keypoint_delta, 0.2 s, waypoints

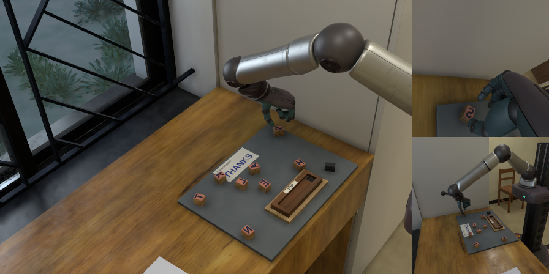R 153 977 1199, 5 100 1, 97 -5 24, 21, tips 15 22 124, 15 72 125, 6 44 74, -10 40 66, -21 39 60. Camera 1040, -4 65 76, 100 6 0

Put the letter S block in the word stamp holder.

R499522498504499502496500500t500500500i500500500m500500499r500500500l500500500
